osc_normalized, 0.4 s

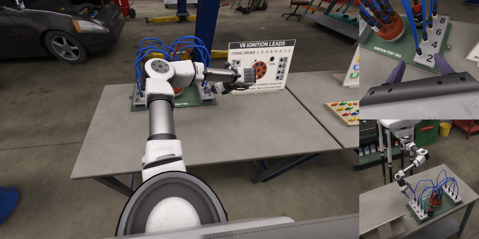R 811 -246 133, 61 35 -71, 50 -87 0, 75. Base. Head -6 52. Camera 245 -8 606, 61 -6 -79, -11 -99 0

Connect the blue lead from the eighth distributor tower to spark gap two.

[-0.381, -0.101, 0.206, 0.010, -0.005, 0.004, -0.99, 0.000, 0.000, 0.000, 0.000, 0.000]
